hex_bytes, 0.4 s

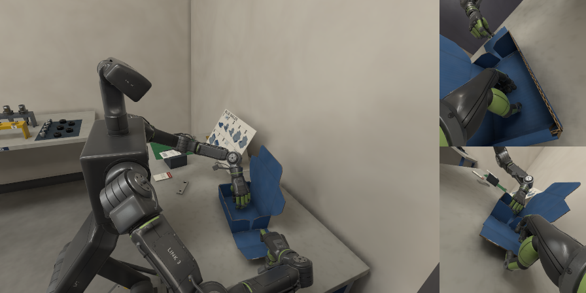R 204 724 594, -11 89 44, -21 -45 87, 29, tips 16 16 107, 16 77 108, 6 44 75, -10 40 66, -22 39 60. L 120 752 874, 0 100 0, -31 0 95, 33, tips 15 -22 125, 21 -70 125, 4 -70 125, -12 -70 121, -27 -72 109. Base. Camera 1569, 2 45 89, 100 -5 0

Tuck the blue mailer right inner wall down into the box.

7FA94D78B5EC7F8811B668008008008008008008008008008008008008008008008008008008008008009428027EF802800800800800800800800800800800800800800800800
